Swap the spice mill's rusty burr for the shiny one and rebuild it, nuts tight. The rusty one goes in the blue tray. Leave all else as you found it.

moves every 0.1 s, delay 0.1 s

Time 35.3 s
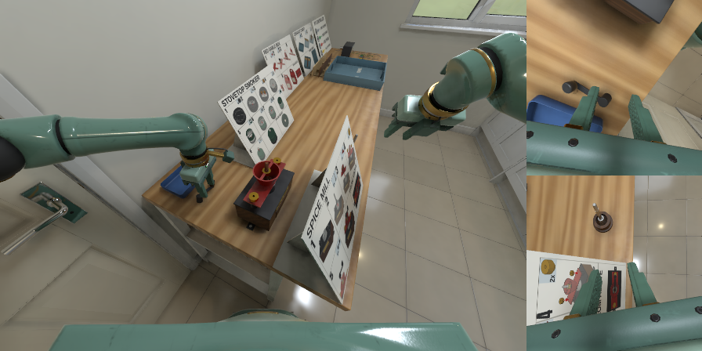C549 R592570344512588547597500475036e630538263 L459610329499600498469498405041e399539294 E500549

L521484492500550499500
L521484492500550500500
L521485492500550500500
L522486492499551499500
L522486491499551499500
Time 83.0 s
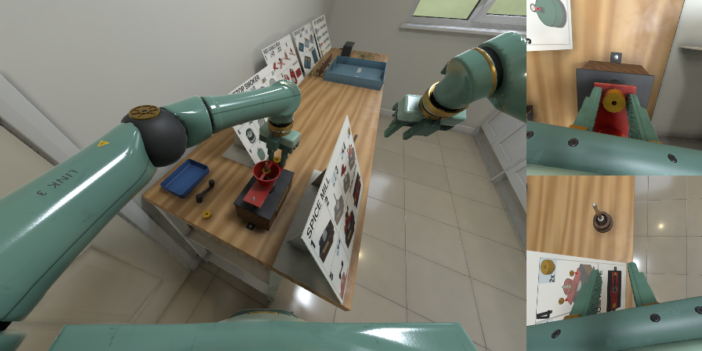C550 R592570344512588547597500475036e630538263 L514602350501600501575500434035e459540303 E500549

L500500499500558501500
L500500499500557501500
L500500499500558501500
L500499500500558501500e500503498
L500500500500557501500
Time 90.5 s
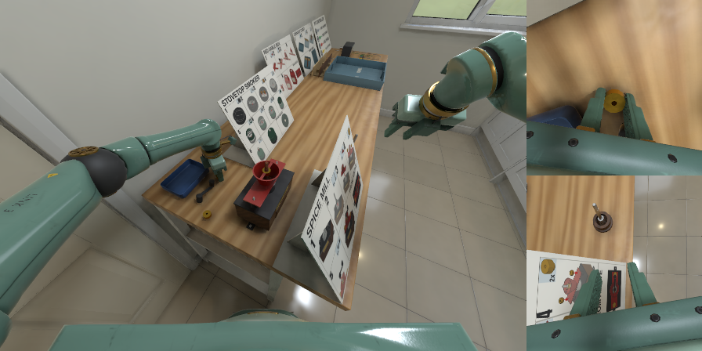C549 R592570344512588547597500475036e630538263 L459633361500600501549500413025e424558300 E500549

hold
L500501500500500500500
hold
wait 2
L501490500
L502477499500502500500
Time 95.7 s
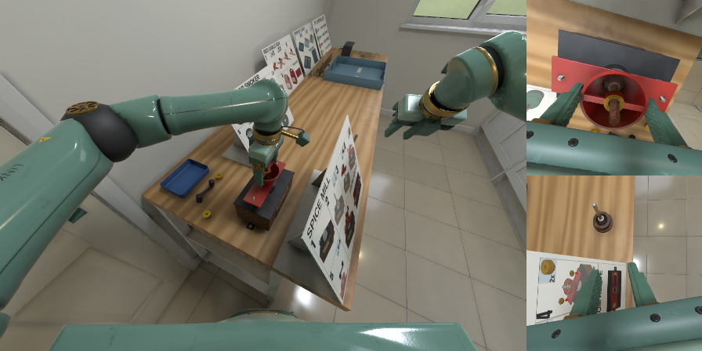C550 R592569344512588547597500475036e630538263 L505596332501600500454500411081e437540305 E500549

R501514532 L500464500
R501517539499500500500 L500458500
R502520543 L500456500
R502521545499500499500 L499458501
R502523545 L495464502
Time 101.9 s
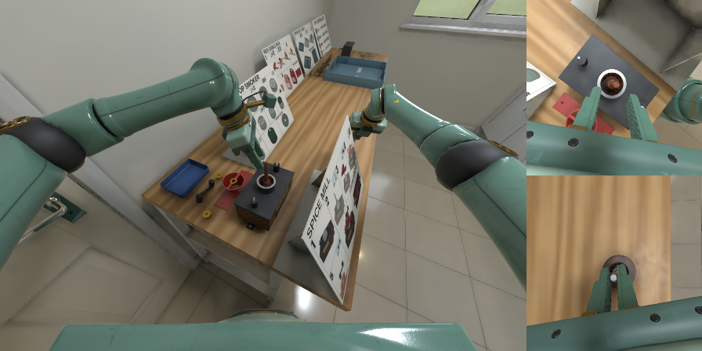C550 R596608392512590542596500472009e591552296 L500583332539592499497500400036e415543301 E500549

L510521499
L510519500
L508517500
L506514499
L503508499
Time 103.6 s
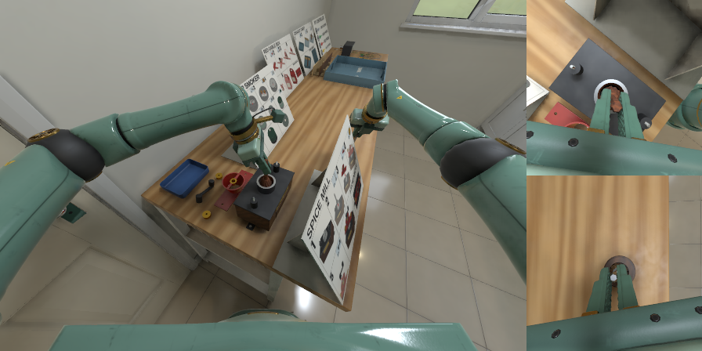C550 R596603391512590542596500472009e593550295 L506590332540592499497500400011e419548301 E500549

R495453497500498500500 L479480505498491503500
R493447496499497500500 L465490508497486506500
R492444494500497500500 L452498510496483507500
R490443493500497500500 L446502511495481508500
R487444491500497500500 L443507512494479509500
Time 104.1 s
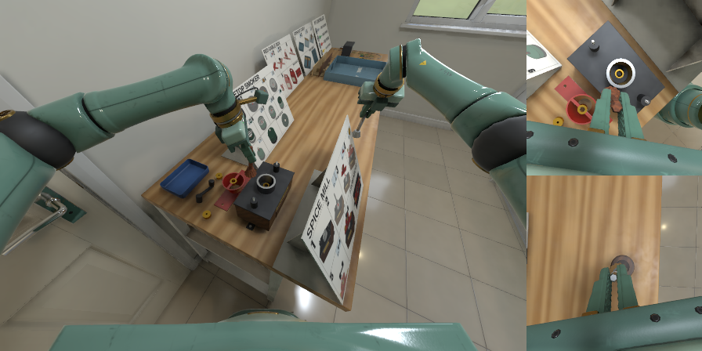C550 R593579390510590542597500476009e598539295 L492583336533594501515496401011e411540299 E500549

R483445489500497500500 L443509512494479509500
R479448486500497500500 L443511512495479509500
R475451483500497500500 L444512511495479510500
R470455480500497500500 L445513511495479510500
R465460477500496500500 L445514511495479509500
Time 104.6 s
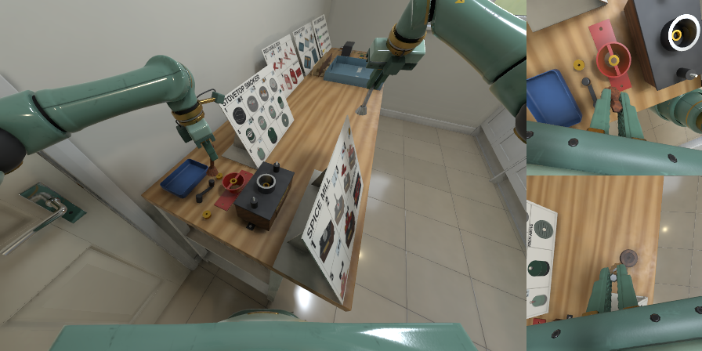C550 R585555385509590543598500481009e599525293 L466587342519598502548492413011e399536294 E500549

R460467474500496501500 L446516510495480509500
R457473472500497501500 L447518509495480509500
R455480470499497500500 L452520509495480509500
R453487469499497500500e493494502 L458522508495482508500
R452494468500497500500 L470520505497486507500
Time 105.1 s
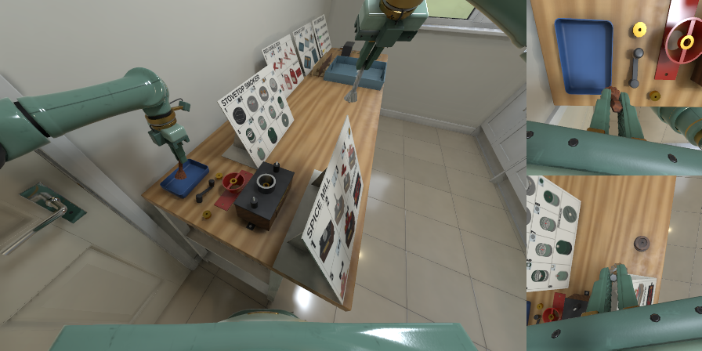C550 R563536371506590544599500487009e598516292 L435598349502600495581495441011e395537291 E500549

R452500468500496500500 L482516502498491505500
R452506467499496500500 L492509500
R453511468499497501500 L498502500500499501500
R454517469500497501500 L501499500
R455521469500496500500
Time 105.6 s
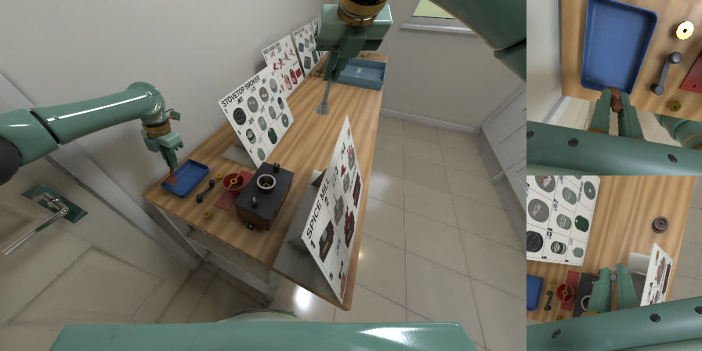C550 R538538355503590544600500493009e594516294 L426606351496600491589499454011e396540291 E500549

R458525471499496500500e482505508 Le500500501
R460529473499497500500
R463534475500497500500
R466537477500497500500e482512508 L500498499
R472544479500496500500e485516507
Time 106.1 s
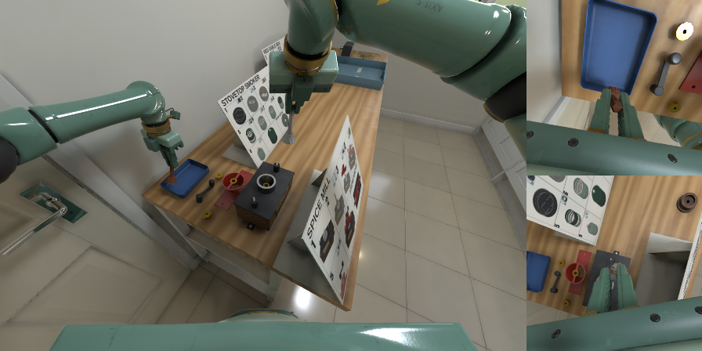C550 R516552341501590544600499499009e584520299 L426605351496600491589500454011e396540291 E500549

R478546483500496500500e488519506
R484545488e491520505
R490540492499498500500e495517503
R496531496e499511501
R499522498e501504500
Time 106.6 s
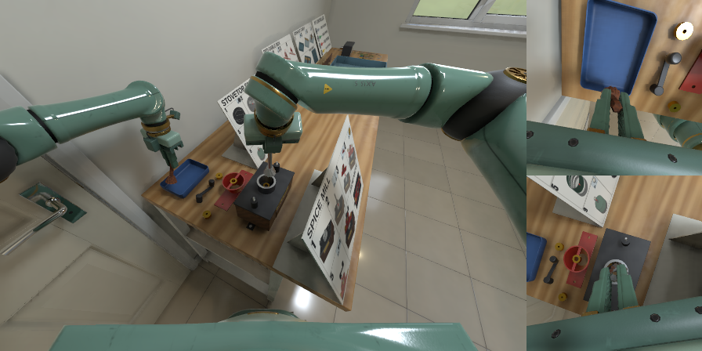C550 R505575333499590544600499504009e578529302 L426605351496600491589500454011e396540291 E500549

R500512498
hold
hold
hold
hold
hold
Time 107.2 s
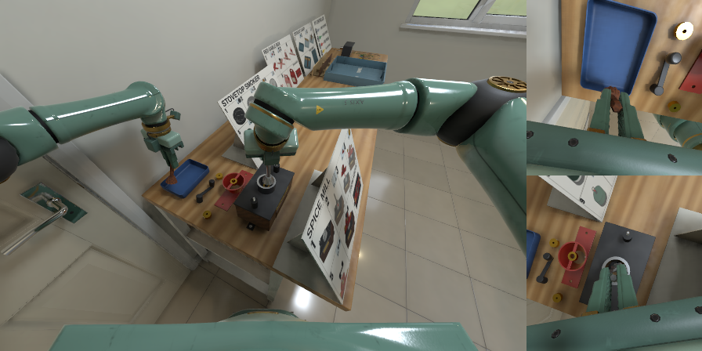C550 R505582333499590544600499504009e578531302 L426605351496600491589500453011e396540291 E500549

L500509499
L500519498
L500524498
L501523498
L501518498
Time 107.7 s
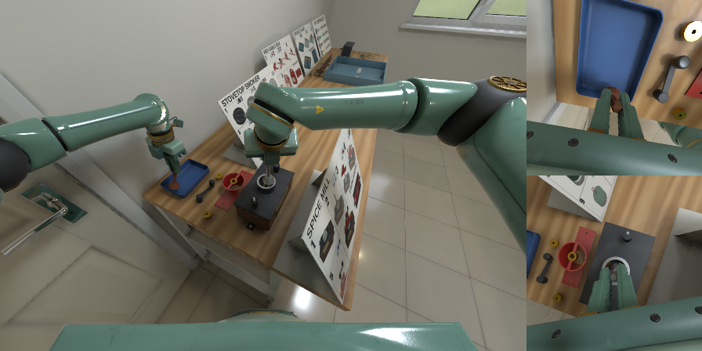C550 R505582333499590544600499504009e578531302 L426613351496600491589500453011e397543292 E500549

L500512498
L499506499
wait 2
L500499499500500500500
hold
L501500501500500500508
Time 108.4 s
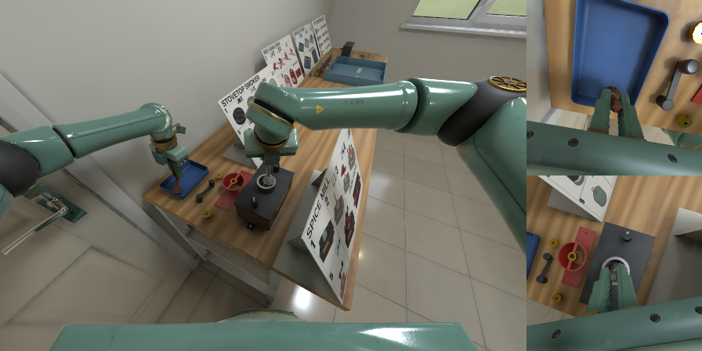C550 R505582333499590544600499504009e578531302 L426618350496600491589500454011e398547292 E500549

L505503508502500499500
L509507515504500498500
L510512519505500498500
L509516519506500498500
L508520516506500497500
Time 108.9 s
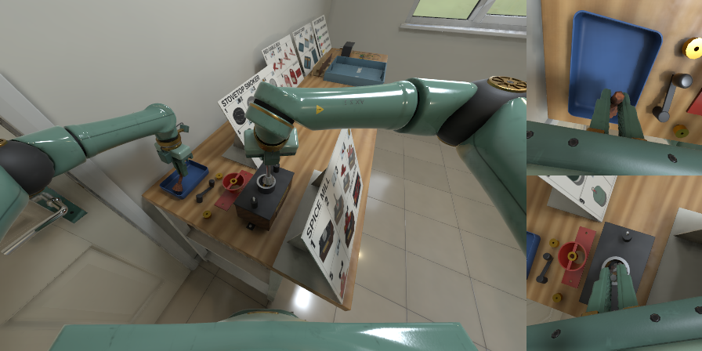C550 R505582333499590544600499504009e578531302 L429621356498600494589499454011e402549294 E500549

L507521513506500497500
L505520510505500498500
L504517507505500498500
L502510503
hold
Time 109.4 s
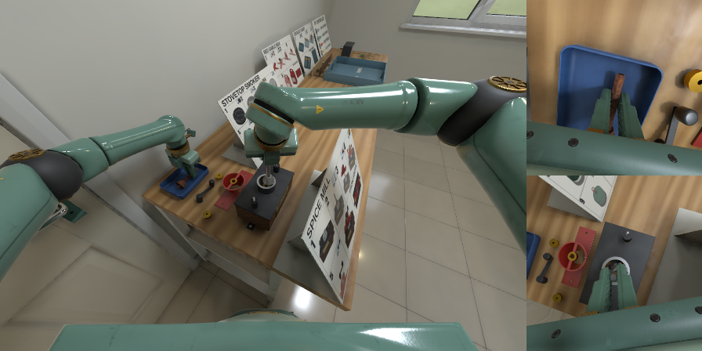C550 R505582333499590544600499504009e578531302 L432631362502600503589499454011e408556295 E500549

hold
hold
L500500500500500500521
hold
hold
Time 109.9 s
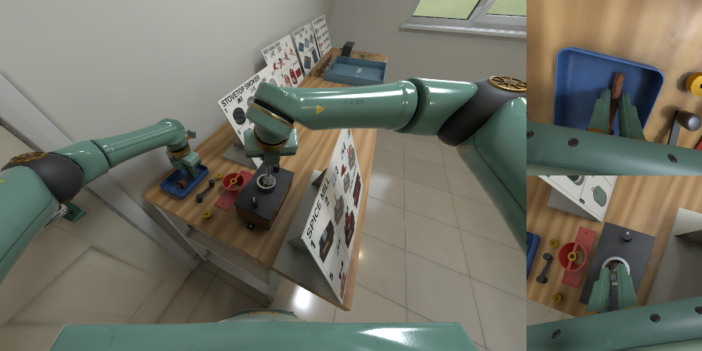C550 R505582333499590544600499504009e578531302 L432632363503600504589500454026e407556295 E500549

hold
L500499499
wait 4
R498503501500500501500
R496507502500501502500
R497509502
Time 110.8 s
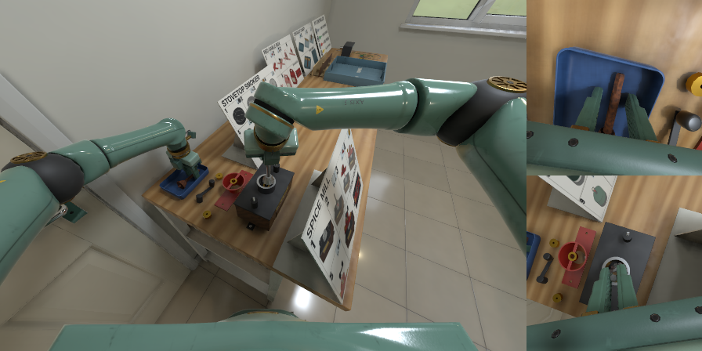C550 R505582334499590544600499504009e578532302 L432632363503600504589500454032e407556295 E500549

R499508500
R500508499
R500507499
R500507500
R500506499e500500500
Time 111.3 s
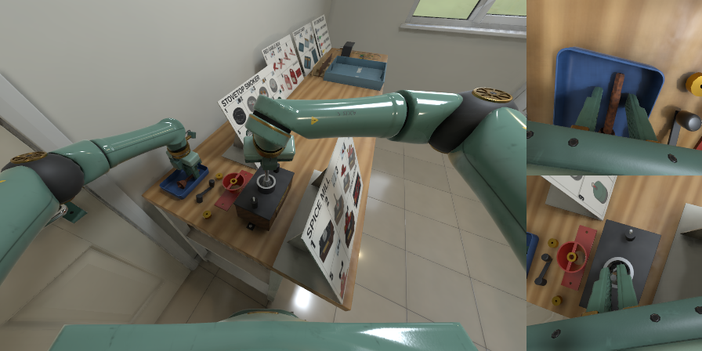C550 R504587334498590543600501503009e577535302 L432632363503600504589500454032e407556295 E500549

R500504499e501498500
Re501498500
hold
hold
R500502500499500500523
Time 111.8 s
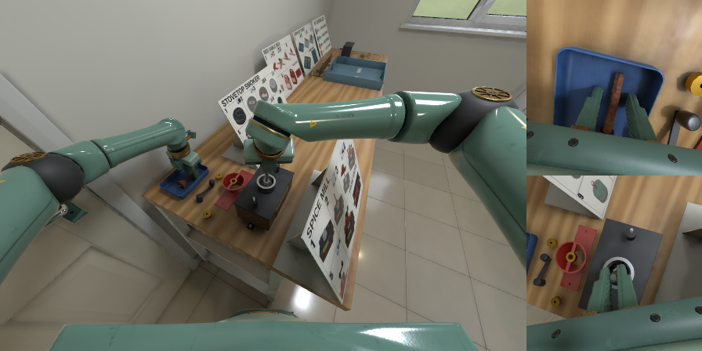C549 R504589334498590544600501503009e577534303 L432632363503600504589500454032e407556295 E500549

hold
hold
R500500499
hold
hold
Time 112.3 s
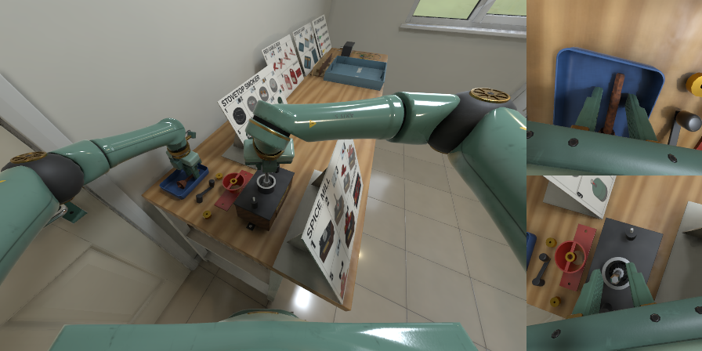C550 R504589334498590543600501503032e577535302 L432632363503600504589500454032e407556295 E500549

hold
hold
hold
hold
R501490495 L500488499
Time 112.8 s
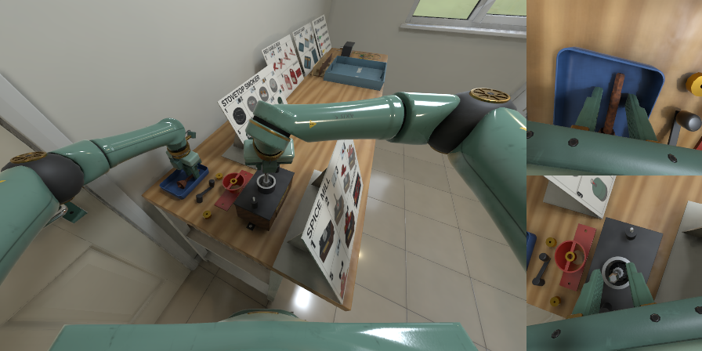C550 R504589334498590543600501503032e577535302 L432632363503600504589500454032e407556295 E500549

R502479491500497499500 L501477498500501500500
R505469491500486495500 L504468497500507500500e490481500
R510465493498474490500 L510468495500515500540
R519463494497464486500 L523472492500528500540
R527463494497458483500 L535478488499539501540
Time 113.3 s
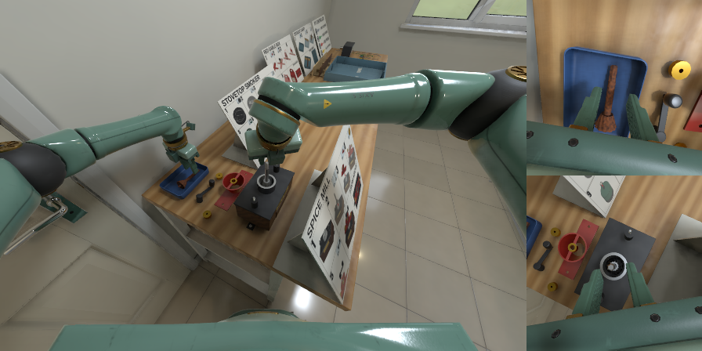C549 R506578331496591542597494522032e581526301 L434621361503600504583500445050e404550295 E500549

R534468492497456482500 L544483485499545501529
R539472491497455483500 L548487484500548501500
R542477491496455483500 L550490483500549501500
R545481491496455482500 L550491483499549501500
R546484491497455482500 L546493484499545501500
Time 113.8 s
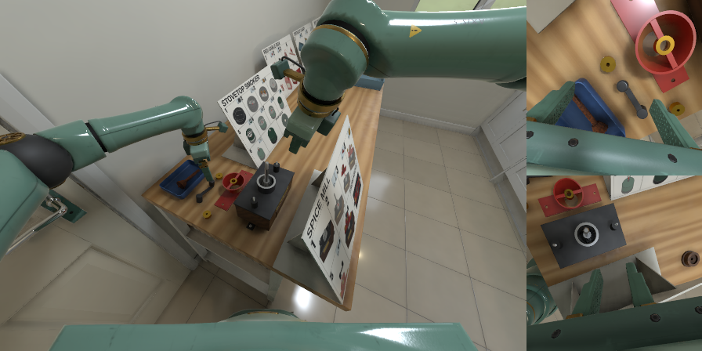C550 R523562327495594534547472584032e597511291 L456612354503600502517502401102e408548297 E500549

R547487491497456483500 L539495486499538500500
R548490490497456482500 L530497489500529500500e516499506
R548492490497456482500 L519497493500518500500
R549495490496455482500 L509498497500509500500
R549498491496456482500 L503499499
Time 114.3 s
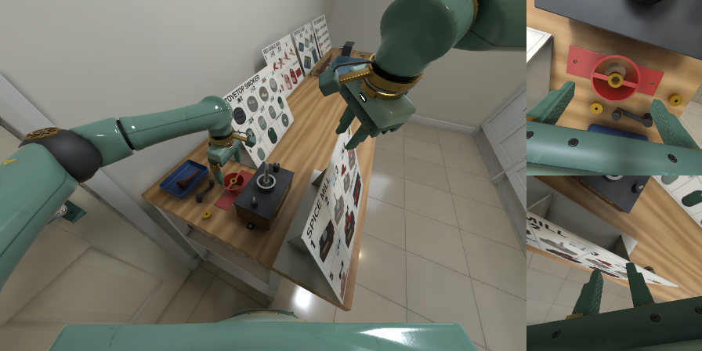C550 R548556322502596528463475589032e613505276 L475610347502600500456501410102e418548301 E500549

R543502492497461484500
R537505493498465486500
R527507495498474489500
R517508497498483492500
R508506499499492495500
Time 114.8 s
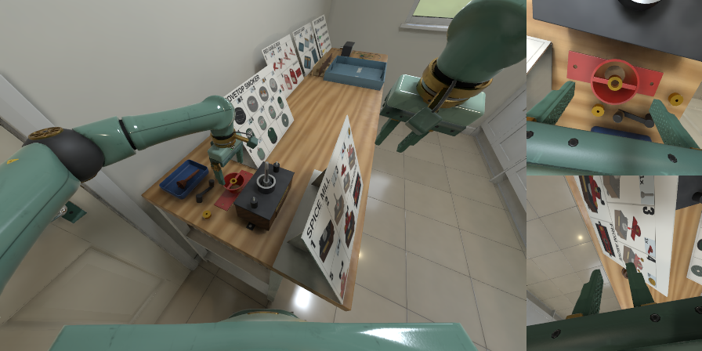C549 R569557318509596527411495546032e624507262 L475609347502600500454501411102e418548301 E500549

hold
R500500499500500500500
hold
L500501499
L500510499
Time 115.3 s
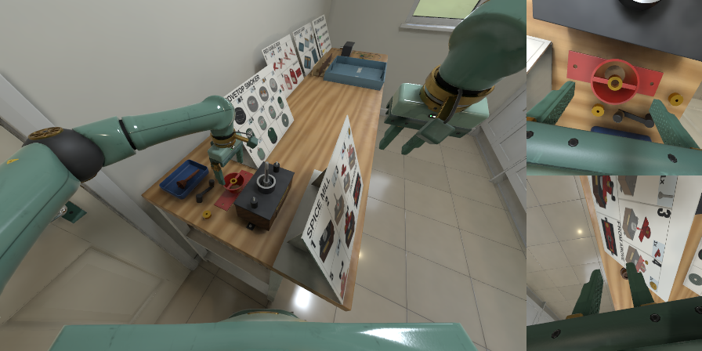C550 R571558318510596527408499539032e625507261 L475609347502600500454501411102e419548301 E500549

L500520499
L500526498500501500500
L500527498
L500524499
L500518499
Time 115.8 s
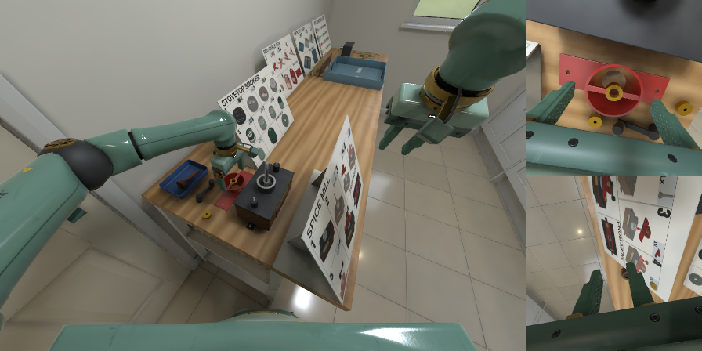C550 R571558318511596527408499539032e625507261 L476619346502600499453501412102e420554300 E500549

L500509499
hold
hold
L500499500500500500460
L500499500500500500460
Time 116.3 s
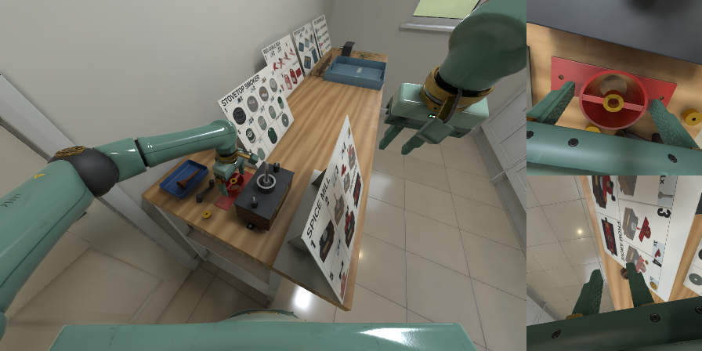C550 R571558318511596527408499539032e625507261 L476625346502600500453501412102e420557300 E500549

L500499500500500500460
L500499499500500500490
L500499500500500500490
L500499500500500500490
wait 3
L500499499
hold
hold
L500489499
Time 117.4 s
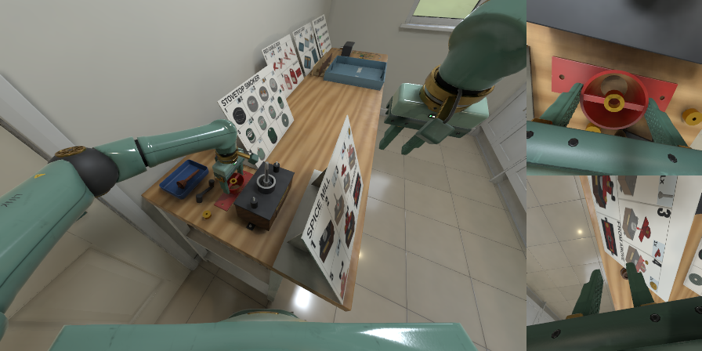C550 R571558318511596527408499539032e625507261 L476625346502600500453501412081e421557299 E500549

L500479500
L501468500
L502462499
L504454498
L506447498
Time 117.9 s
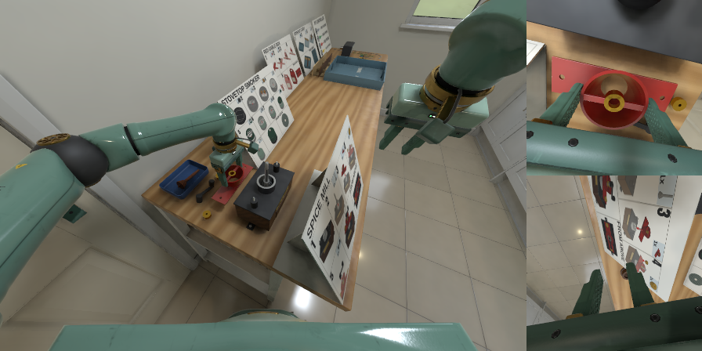C550 R571558318511596527408499539032e625507261 L476611346502600499453501412081e419551300 E500549

L509445496
L513445494501500501500
L519446491
L523448489
L528453487
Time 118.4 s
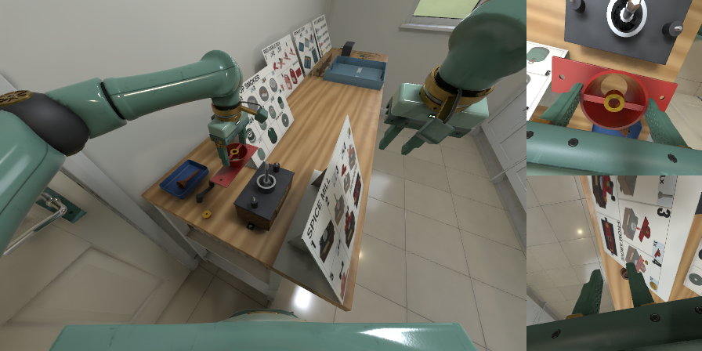C550 R571558318511596527408499539032e625507261 L483584343501600500453501412081e421535303 E500549

R500499499 L532458485
L537466483
L538475482
L531490485
L522503489
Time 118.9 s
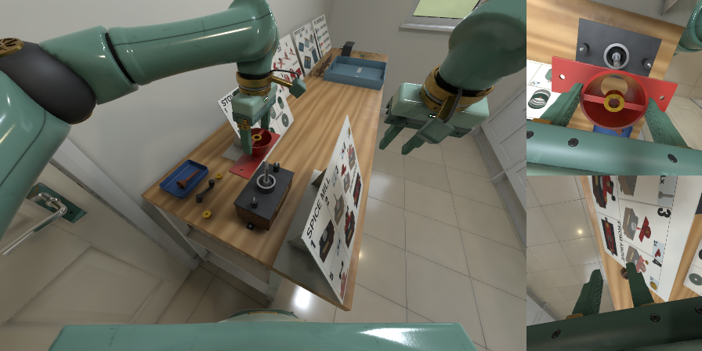C550 R571558318511596527408499539032e624507261 L500568334501600500453500412081e433521303 E500549

L511517494
L504525497
L501525499
L500519499
L500510499
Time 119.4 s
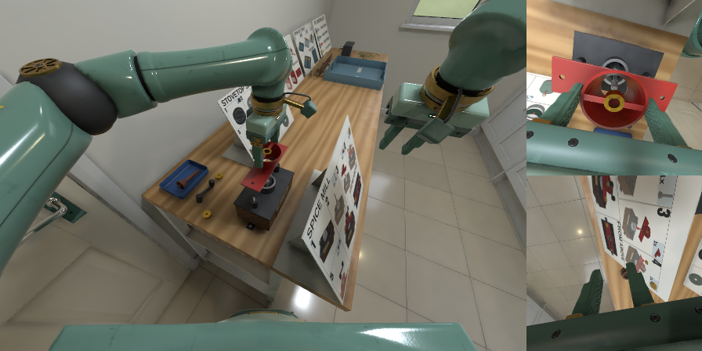C550 R571558318511596527408499539032e625507261 L505578332501600500453501412081e437526304 E500549

L499502499
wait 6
L500497499
hold
hold
hold
L500504499
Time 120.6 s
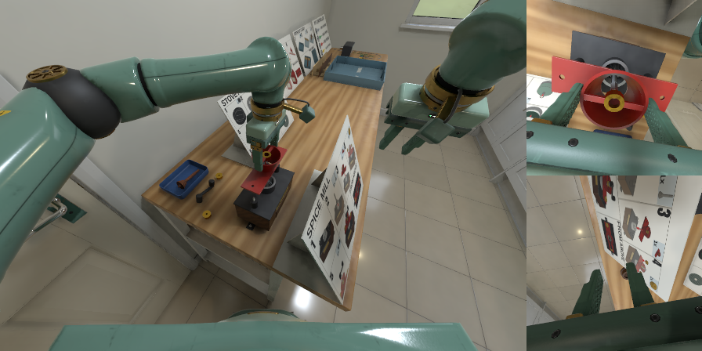C550 R571558318511596527408499539032e625507261 L505580332501600500453501412081e437528305 E500549

L500510498
L500511498500499500500
L500509499
L500509499
L500510499
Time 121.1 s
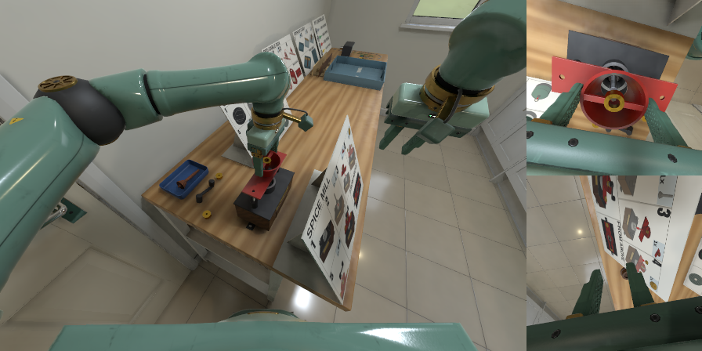C550 R571558318511596527408499539032e625507261 L505586332501600500454500411081e437531305 E500549

L500511499
L500512499
L500507499
hold
hold
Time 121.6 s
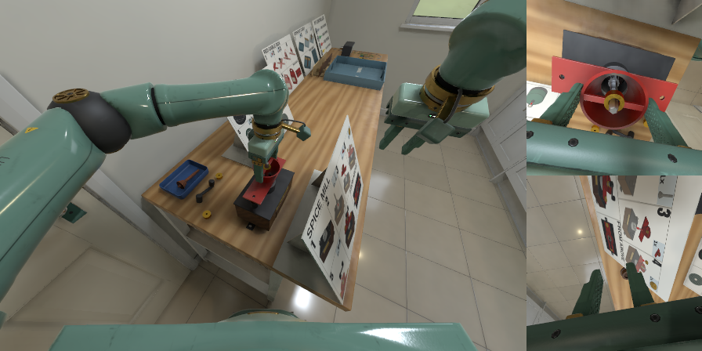C550 R571558318511596527408499539032e625507261 L505591332501600500454501411081e437535305 E500549

L499500499501500500500
L499503499501501500500
L500506499
L500506500
L500505500
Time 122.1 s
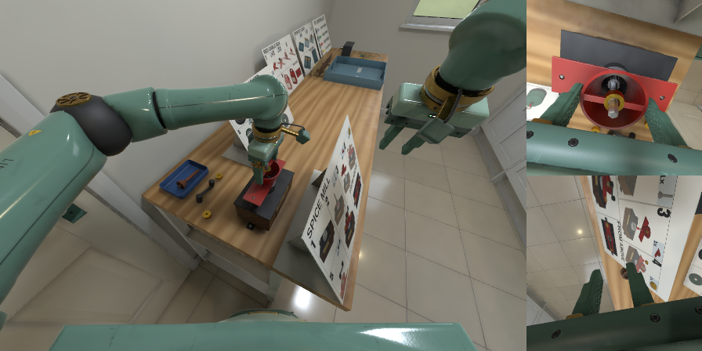C550 R571558318511596527408499539032e625507261 L505594332501600501453501412081e437537305 E500549

L500504499
L500502499
hold
L500500499
hold
L500502499501500500517
hold
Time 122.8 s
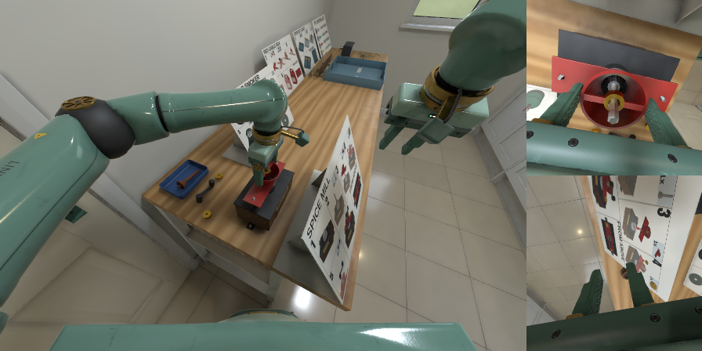C550 R571558318511596527408499539032e625507261 L505596332501600500453501412081e437538305 E500549

hold
hold
hold
hold
L499489500
L498479501500499500500
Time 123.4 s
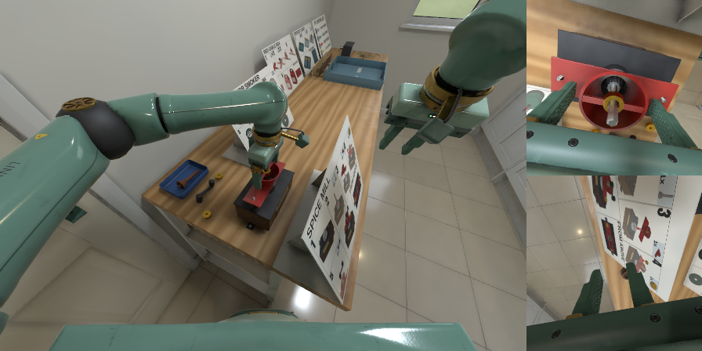C550 R571558318511596527408499539032e625507261 L505596332501600501453501412098e437539305 E500549

L491479505500494500500
L482486510500489500460
L470498516500485500460
L461507522499481500460
L457515524499478500479
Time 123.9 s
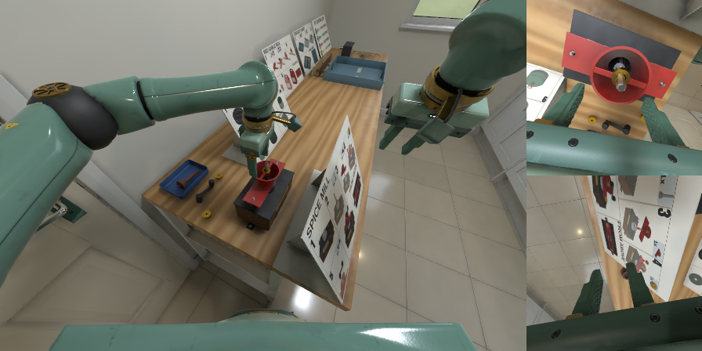C549 R571558318510596527408499539032e624507261 L497589337501600501466502406063e431533305 E500549

L456519525500476501500
L457523525500476501500
L457526525500475501500
L459529523500476500500
L462533521500476500500
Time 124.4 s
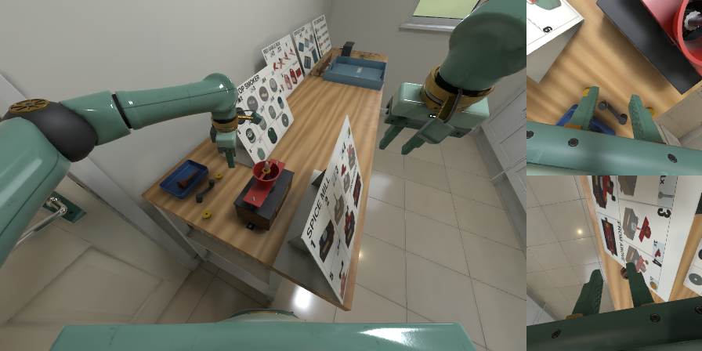C550 R571558318510596527408499539032e625507261 L475600350500600500509500400042e421539303 E500549

L467536518500477500500
L474537515500479501500
L484530510501484501500
L492522505501489500500
L497511501501495500500
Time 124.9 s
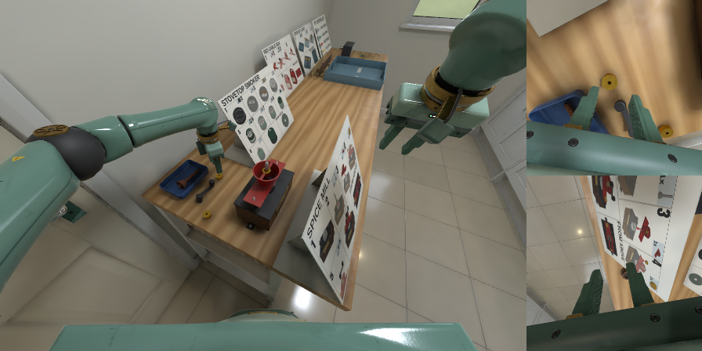C550 R571558318511596527408499539032e625507261 L460618359500600499546499411042e420548301 E500549

hold
hold
hold
L500507500
L500515501
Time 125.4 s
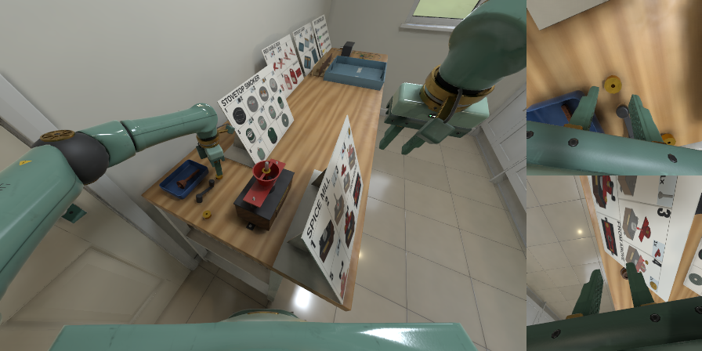C550 R571558318511596527408499539032e625507261 L459621360500600500550500413042e420550301 E500549

L500520500
L500520501500501500500e509508500
L500517500
L501512500
L500507499
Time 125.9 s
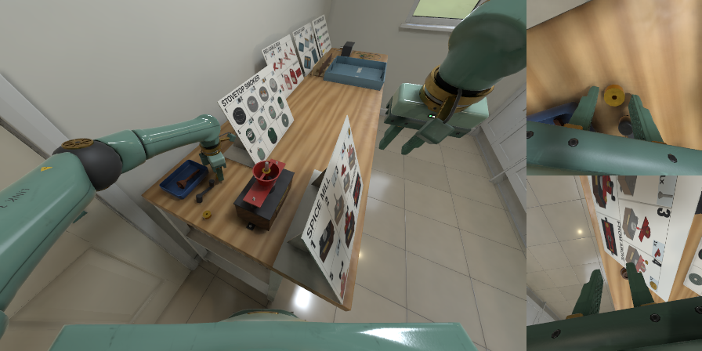C550 R571558318511596527408499539032e625507261 L459630361500600499549499413042e424555301 E500549

hold
hold
L500499500500500500460
L500499500500500500460
L500500499500500500460
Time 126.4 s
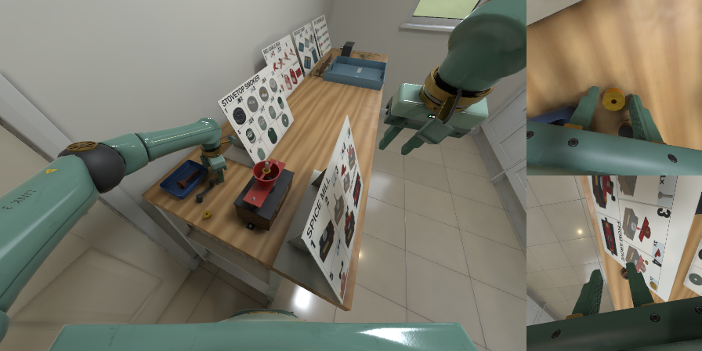C550 R571558318511596527408499539032e625507261 L459632361500600499549499413040e424556301 E500549

L500500499
hold
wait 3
L500490500
L500480500500499500500
L502472499500492500500
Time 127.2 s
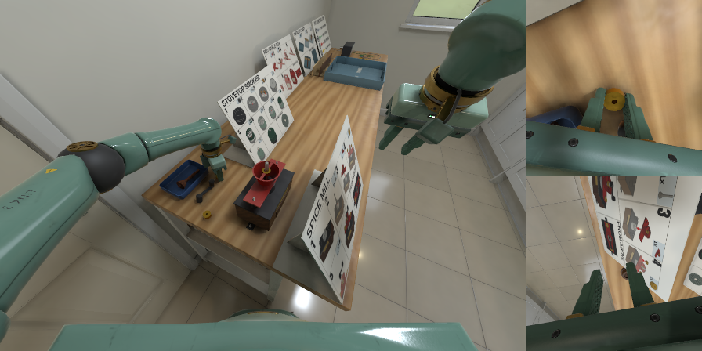C550 R571559318511596527408499539032e625507261 L459631360500600499549499413025e424555301 E500549

L507469498500483500500
L516465497500470500500
L525462496500460500500
L533464494500455500500e515471507
L539466493500453500500
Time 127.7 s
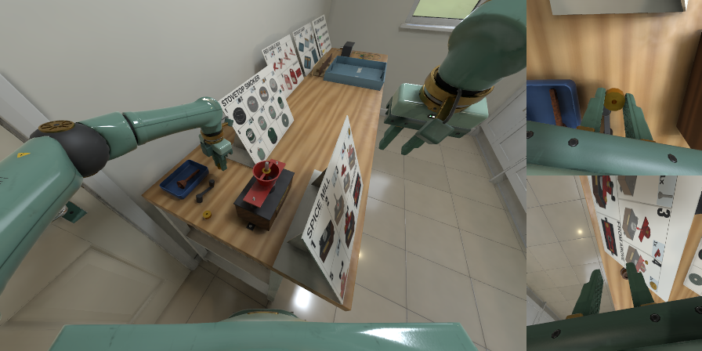C550 R571558318511596527408499539032e625507261 L465614359500600500580500439025e423545303 E500549

L542469493500452500500
L544472492500451500500
L544475492500452500500
L545476492501452500500
L547479492501451500500
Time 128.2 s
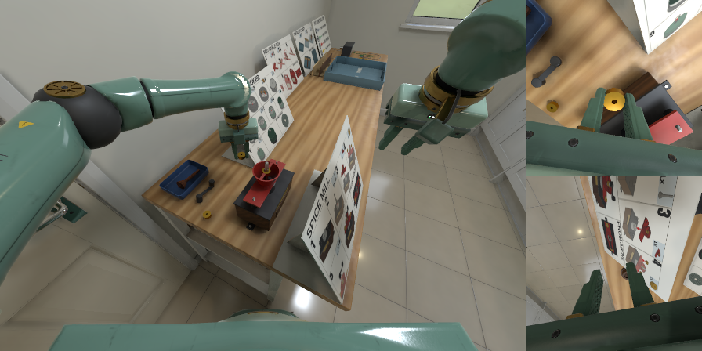C550 R571559318511596527408499539032e625507261 L487599355500600499598500522025e436532305 E500549

L547482492501453499500e541481496
L543487492501458499500e539487495
L536491493501464500500e533498495
L527499495500473500500e524507495
L517504497500481499500
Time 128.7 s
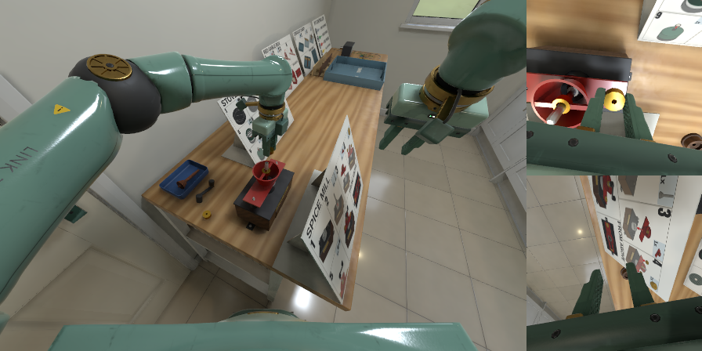C550 R571558318511596527408499539032e624507261 L509591351500600500553500585025e456525303 E500549

L507504498
L502501499501497500500
hold
L500499499500500500500
L500500500
